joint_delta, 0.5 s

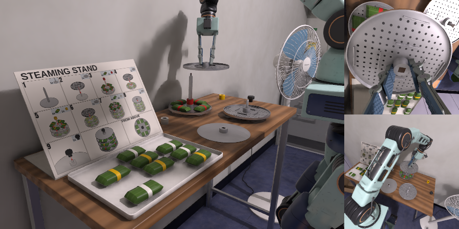R joints 18 45 -9 69 19 84 35, 549 -156 243, -15 31 -94, -91 -41 1, 30. Torso joints 403. Base. Camera 11 917 379, 53 -79 -31, -83 -56 1

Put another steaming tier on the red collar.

R482611512323514549556491
